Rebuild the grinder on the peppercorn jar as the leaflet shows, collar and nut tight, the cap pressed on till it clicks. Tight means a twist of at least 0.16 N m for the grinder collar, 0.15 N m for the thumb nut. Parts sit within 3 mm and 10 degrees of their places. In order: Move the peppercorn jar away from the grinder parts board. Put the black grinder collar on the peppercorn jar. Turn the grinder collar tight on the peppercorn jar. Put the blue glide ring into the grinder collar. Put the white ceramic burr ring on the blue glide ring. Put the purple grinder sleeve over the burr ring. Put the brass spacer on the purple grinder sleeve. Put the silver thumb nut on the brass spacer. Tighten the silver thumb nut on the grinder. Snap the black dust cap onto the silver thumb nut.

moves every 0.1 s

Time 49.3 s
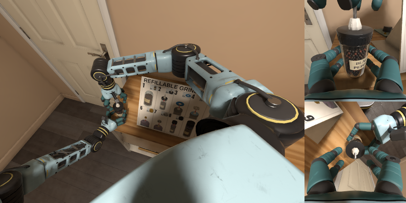C557 R453633335500600500415500447058t518463631i519537631m481537631r481463631e529568334 L453659334544517588589500455049t519532631i519466631m481466631r481532631e407592240 E465557

hold
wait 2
Rt500496501i500504501m500504501r500496501
Rt500487502i500513502m500514502r500486502
Rt500479501i500523501m500523501r500477501
Rt500478499i500525499m500525499r500475499
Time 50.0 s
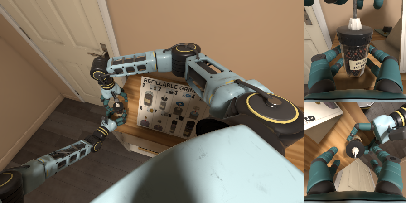C557 R453633335500600500416500447088t518447633i519552633m481552633r481448633e529568334 L453659334544517588589500455049t519532631i519466631m481466631r481532631e407592240 E465557

Rt500483498
Rm500510498
hold
hold
R500488499t500506500i500495500m500494500r500506500
R502475501500499500500t500512500i500489500m500488500r500512500
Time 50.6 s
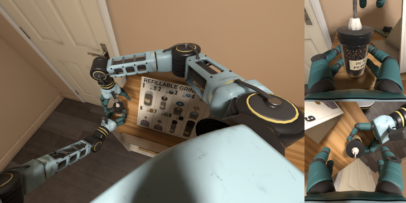C557 R453632335500600500416500447112t518435631i519565631m481565631r481436631e529568334 L453659334544517588589500455049t519532631i519466631m481466631r481532631e407592240 E465557

R509463510500495500500t500512500i500489500r500512500
R518457521500491499500t500511500i500490500m500489500r500511500
R526456531500488499500t500511500i500490500m500489500r500511500
R531457537500485499500t500511495i500490499m500489497r500511496
R533458540500484500500t500511490i500490496m500489493r500511492
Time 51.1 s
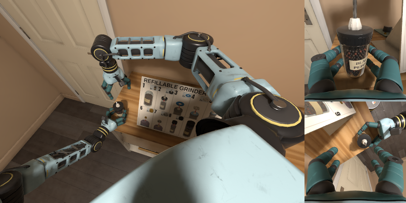C557 R460615344500600500423500436078t518454631i519549632m481547631r481453631e536560337 L453659334544517588589500455049t519532631i519466631m481466631r481532631e407592240 E465557

R534458541499483500500t500512486i500490489m500487486r500514485
R534458541500483499500t500505492i500486485m500494491r500506491
R535459541500483499500t500506493i500495491m500495492r500505492
R537461540500482499500i500495493m500495494r500504495
R542465538500480499500t500501500i500501501m500499500r500502500
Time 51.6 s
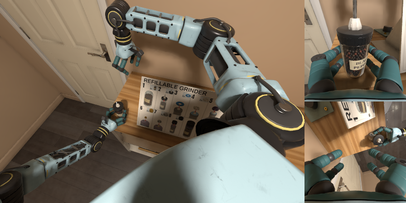C557 R475597362500600500442499418053t518467617i519536619m481535619r481465618e547552338 L453659334544517588589500455049t519532631i519466631m481466631r481532631e407592240 E465557

R549472532500477500500t500504499i500494499m500494499r500506499
R556481527501475500500t500501500i500499500m500499500r500501500
R561496517501473499500t500504498i500495498m500495498r500505498
R563508507500472499500t500505498i500493497m500493497r500507497
R562519497500473499500i500492497m500492497r500508497
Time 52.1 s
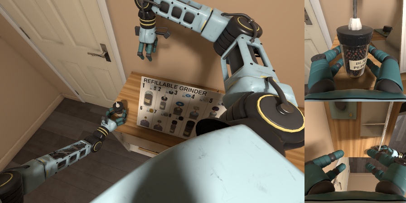C557 R499591372500600500476500403044t518470616i519531618m481530617r481471616e564551335 L452659334544517588589500455049t519532631i519466631m481466631r481532631e406592239 E465557

R560526491500475499500t500498500i500501498m500502498r500497499
R558531487500476499500 Lt499469490i501551473m501551473r501451474
R557533485500476499500m500506500
R556534484499477500500
R556533484499477500500
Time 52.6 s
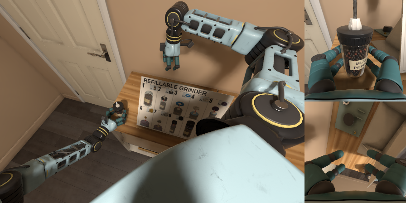C557 R524604368500600500514501401046t518469616i519531616m481531615r481468615e587554324 L452659334544517588589500455049t518532631i519466631m481466631r481532631e406592240 E465557

R556533484499477499500
R556533484500476499500
R556533484500476500500
R556533484500477500500
R556533485500477500500e523495466
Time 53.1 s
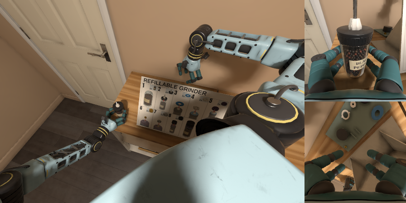C557 R548619361500600500547500412047t518469616i519532616m481532615r481468615e602551308 L452659334544517588589500455049t518532631i519466631m481466631r481532631e406592240 E465557

R556533485500477499500e520495467
R555533484500477499500e516496470
R555533484500477500500
R553535485500478500500
R549538486500479500500
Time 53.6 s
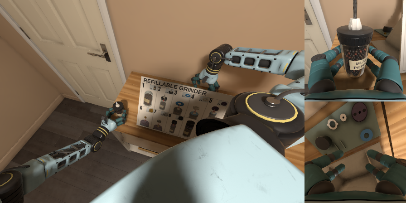C557 R572634355499600500574500433047t518469616i519532616m481532615r481468615e609549295 L452659334544517588589500455049t518532631i519466631m481466631r481532631e406592240 E465557

R538543489500484499500
R527546492500489499500
R515544495500494499500
R507537497
R501523498501499500500
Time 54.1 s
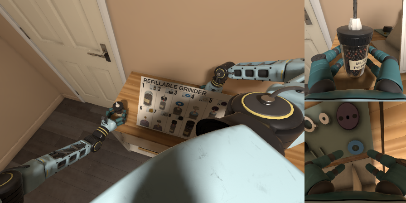C557 R584653352500600499584499446047t518469616i519532616m481532615r481468615e608550298 L452659334544517588589500455049t518532631i519466631m481466631r481532631e406592240 E465557

R499511498
hold
hold
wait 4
R499499500
hold
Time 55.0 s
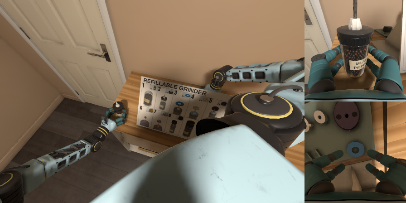C557 R584656352500600500584500446047t518469616i519532616m481532615r481468615e607550299 L452659334544517588589500455049t518532631i519466631m481466631r481532631e406592240 E465557

hold
hold
R500502498500488500500
R500505497500477500500
R500511497501476500500
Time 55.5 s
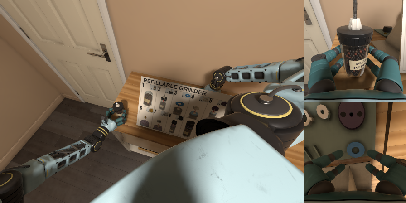C557 R583657352500600500592500460047t518469616i519532616m481532615r481468615e607550300 L452659334544517588589500455049t518532631i519466631m481466631r481532631e406592240 E465557

R500516497501484500500
R500520498501492500500
R500522499
R500523499
R500521499
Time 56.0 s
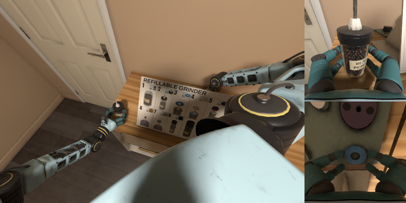C557 R584666351500600500595500470047t518469616i519532616m481532615r481468615e604553305 L452659334544517588589500455049t518532631i519466631m481466631r481532631e406592240 E465557

R500514499
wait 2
Rt500499500
hold
R499501499t500504496i500495496m500495496r500505496
hold
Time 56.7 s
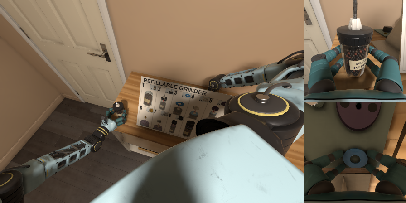C557 R584669351500600501595500470046t518469615i519531615m481531615r481469615e603554307 L452659334544517588589500455049t518532631i519466631m481466631r481532631e406592240 E465557

R499502499t500504496
Rt500503497i500497497m500497497r500503497
R500502499t500503498m500497498r500503498
R500502499t501500500i500500499m500500499r500503498
R500502499t500501500i500498500m500498500r500502500
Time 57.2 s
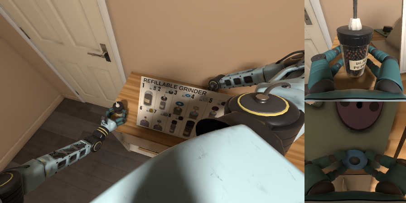C557 R584670351500600501595500470036t519474610i519527611m481526611r481473611e603555307 L452659334544517588589500455049t518532631i519466631m481466631r481532631e406592240 E465557

Rt500503499i500495499m500495499r500505499
Rt500505498i500492497m500492497r500508497
hold
hold
R500499499
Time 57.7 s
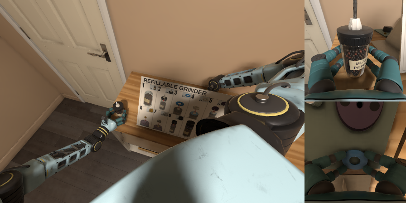C557 R584670352500600501595500470034t519475610i519525611m481524610r481474611e603555308 L452659335544517588589500455049t518532631i519466631m481466631r481532631e406592240 E465557

R500497499
R500494499
R500489499
R499481499
R498472499e510492484
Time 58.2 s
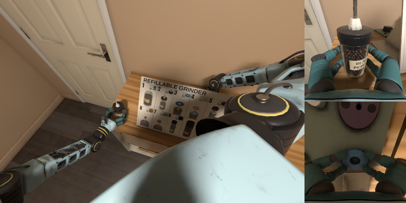C557 R584668351500600501595500470033t519475610i519525610m481524610r481474611e604553305 L452659334544517588589500455049t518532631i519466631m481466631r481532631e406592240 E465557

R488463501e512493482
R477457502e509495483
R463455504
R455457505
R449458506499500500500
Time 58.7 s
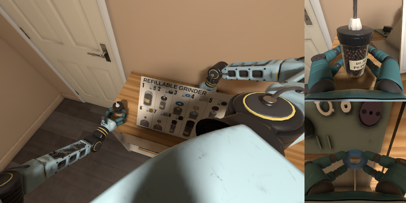C557 R573649353500600501595500470032t519476610i519524609m481524611r481475611e607551299 L452659334544517588589500455049t518532631i519466631m481466631r481532631e406592240 E465557

R447459506
R447459506
R447459506
R447459506
R447459506
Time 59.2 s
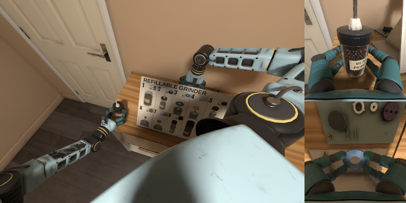C557 R551632356500600500595500470032t519476610i519524609m481524611r481474611e603552306 L452659334544517588589500455049t518532631i519466631m481466631r481532631e406592240 E465557

R446459506
R447459506
R447459505
R447459505
R447460505
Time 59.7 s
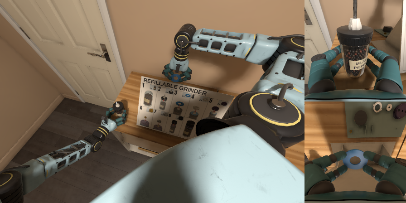C557 R528614359500600500595500470031t519476610i519524609m481524611r481474611e593554319 L452659334544517588589500455049t518532631i519466631m481466631r481532631e406592240 E465557

R447460506e461495532
R447460506e458492530
R447460505i500496500m500495498r500506498e454489527
R445464502t500502499i500497500m500496498r500505498e452490524
R442469498i500498500e448491522
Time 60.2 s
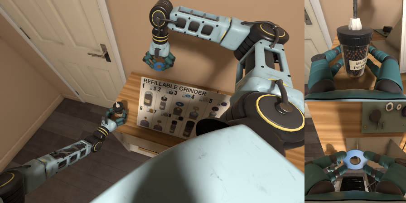C557 R506598362500600500595500470032t519476610i519524610m481525611r481475611e575551331 L452659334544517588589500455049t518532631i519466631m481466631r481532631e407593240 E465557

R439480491i500497499e447491518
R438490485t500503499i500496499m500495498r500506498e448494514
R441505479t500503498i500495498m500494497r500507497
R445517474
R450528469
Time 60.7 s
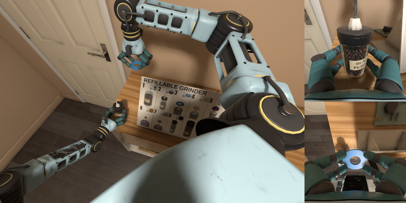C557 R480594356501600500595499470031t519476610i519524610m481525611r481475611e553549337 L453659334544517588589500455049t518532631i519466631m481466631r481532631e407592240 E465557

R454534467
R458538465
R460540466
R462542466
R464544469
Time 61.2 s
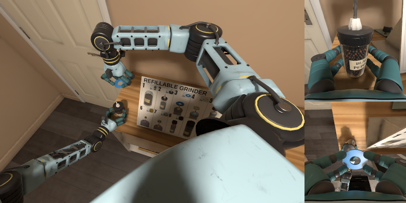C557 R461610342501600500595499470031t519476610i519524610m481525611r481474611e537555337 L453659334544517588589500455049t518532631i519466631m481466631r481532631e407592240 E465557

R471547474
R479547481
R489535488
hold
hold
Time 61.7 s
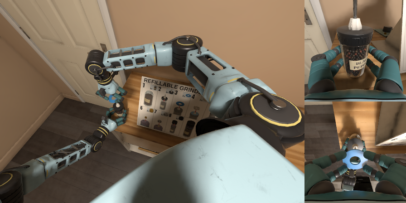C557 R452626334501600500595499470031t519476610i519524610m481525611r481474611e528562335 L453659334544517588589500455049t518532631i519466631m481466631r481532631e407592240 E465557

Rt500502499i500498499m500496498r500505498
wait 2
Ri500498500
hold
R501501500
hold
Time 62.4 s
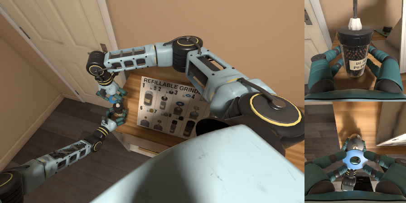C557 R452627334500600500595500470032t519476610i519524610m481525611r481475611e528563335 L453659334544517588589500455049t518532631i519466631m481466631r481532631e407592240 E465557

hold
hold
R501511499
R501520499
R501520499
hold
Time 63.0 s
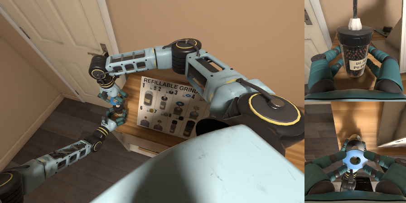C557 R453632334500600500595500470032t519476610i519524610m481525611r481475611e528565334 L453659334544517588589500455049t518532631i519466631m481466631r481532631e407592240 E465557

hold
hold
hold
R500501501
R501503503
R501506502
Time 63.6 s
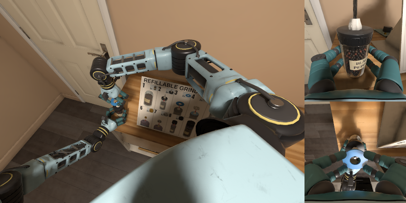C557 R453633335500600500595500470032t519476610i519524610m481525611r481475611e528565334 L453659334544517588589500455049t518532631i519466631m481466631r481532631e407592240 E465557

R501509501
R500512500
R500516500
R501519499
R501521499
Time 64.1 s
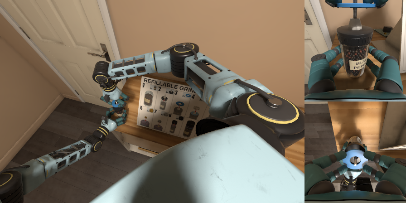C557 R453639335500600500595500470032t519476610i519524610m481525611r481475611e528568334 L453659334544517588589500455049t518532631i519466631m481466631r481532631e407592240 E465557

R501518499
R501514500
R500507499
hold
hold
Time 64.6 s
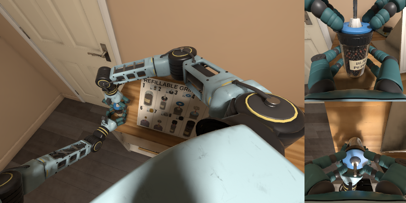C557 R453644335500600500595500470032t519476610i519524610m481525611r481475611e527570333 L453659334544517588589500455049t518532631i519466631m481466631r481532631e407592240 E465557

hold
Rt500501500m500497499r500504499
Rt500499501i500500501m500499500r500501500
Rt500497502i500503502m500502501r500498501
Rt500496502i500504502m500503501r500497501
Ri500504502m500504502r500497502
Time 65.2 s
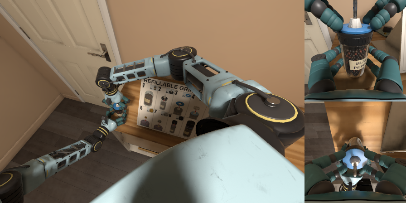C557 R453644335500600500595500470036t519473612i519526611m481526611r481474611e527570333 L453659334544517588589500455049t518532631i519466631m481466631r481532631e407592240 E465557

hold
R500497500
R500490500m500501500r500498502
R500484500
R500480499m500500499r500499500
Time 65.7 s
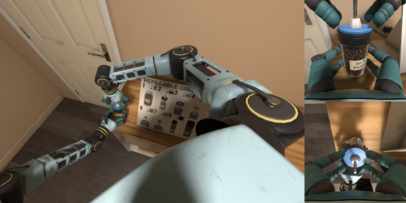C557 R453642335500600500595500470040t519472612i519528613m481529613r481471613e527569333 L453659334544517588589500455049t518532631i519466631m481466631r481532631e407592240 E465557

R501479499r500501499
R501480499r500501499
R501483500
hold
R500496499500500500500
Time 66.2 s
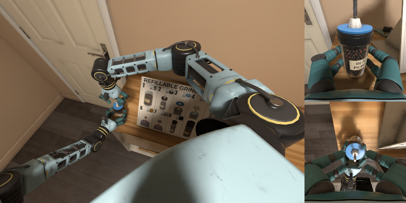C557 R453634336500600500595500470040t519472612i519528613m481528612r481472612e529566334 L453659334544517588589500455049t518532631i519466631m481466631r481532631e407592240 E465557

R500499499
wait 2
Rt500498502i500502502m500502502r500498502
Rt500490511i500510511m500510511r500490511
Rt500477518i500524518m500524518r500476518
Rt500469516i500532516m500532517r500468517
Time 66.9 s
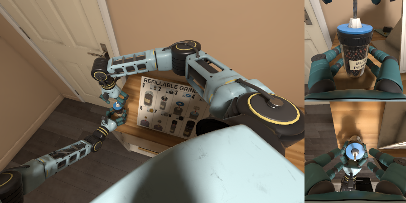C557 R453634335500600500595500470069t519457626i519542626m481542625r481458625e529566334 L453659334544517588589500455049t518532631i519466631m481466631r481532631e407592240 E465557

Rt500474509i500528510m500528510r500472510
Ri500518503m500519503r500481503
Rt500493500
hold
hold
R500487499t500512500i500489500m500488500r500512500
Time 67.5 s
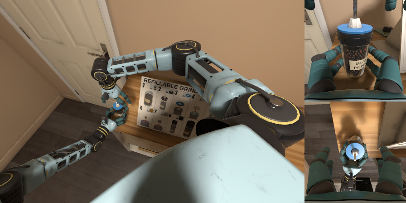C557 R453634335500600500595500470112t519434631i519566631m481566631r481433631e529566334 L453659334544517588589500455049t518532631i519466631m481466631r481532631e407592240 E465557

R502476502
R507473517500497500500t500511500i500489500m500488500
R514480535500494500500t500510499i500491499m500490499r500509499
R520492551500490500500t500511499i500490499m500489499r500510499
R524501559500489500500t500511500i500490500m500489500r500511500
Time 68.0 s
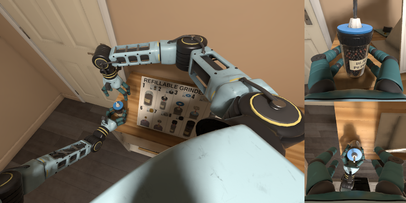C557 R457626345500600500597500476082t519452631i519550631m481550631r481449631e532562336 L453659334544517588589500455049t518532631i519466631m481466631r481532631e407592240 E465557

R526507562500488500500t500512500i500489500m500488500r500511500
R528509561501488500500t500513500i500488500m500487500r500512500
R533510559501487500500t500512500i500489500m500488500r500511500
R539510555501486500500t500511500i500489500m500488500r500512500
R547511548501485500500t500505500i500488500m500494500r500512500
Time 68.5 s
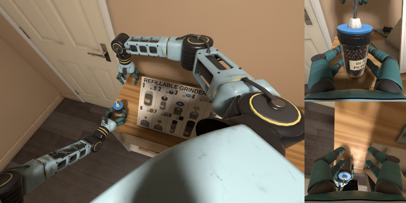C557 R470630371500600499600500495049t519470631i519535631m481533631r481465631e537563336 L453659334544517588589500455049t518532631i519466631m481466631r481532631e407592239 E465557

R553512539501484500500t500504500i500495500m500495500r500505500
R560513529501484500500i500494500m500496500r500505500
R564513520501484500500t500503499i500497499m500496499r500503499
R566512512501484500500t500506499i500491498m500491498r500509498
R567512505500484499500t500502500i500497500m500498500r500503500
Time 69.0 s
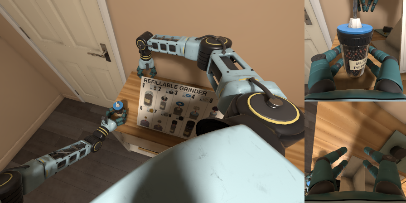C557 R495635384499600500598501519035t519475630i519526631m481526630r481474631e554564336 L453659334544517588589500455049t518532631i519466631m481466631r481532631e406592239 E465557

R568511501500485499500t500499500i500499500r500501500 Lt500469490i499551472r499451473
R568511500500485499500t500497501i500502501r500498501
R568511499500485500500
R568511499500485500500
R568512499500485500500i500501500m500501500
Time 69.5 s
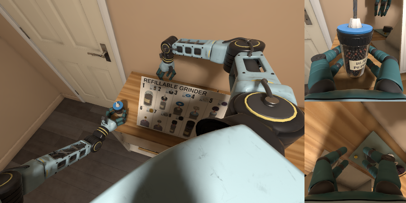C557 R524640384499600501591500541035t519474631i519525631m481525631r481474631e575563330 L452659334544517588589500455049t518532631i519467631m481466631r481532631e406592239 E465557

R567511499500485499500
R567511499499484499500
R567511499499485499500
R566512499500485500500
R562514499500486500500
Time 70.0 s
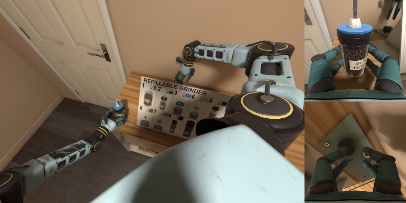C557 R553646384500600500579500561036t519474631i519526631m481526631r481474631e588561322 L452659334544517588589500455049t518532631i519467631m481466631r481532631e406592240 E465557

R546519499500489500500
R529522499
R513517499500497499500
R504509499
R500502499
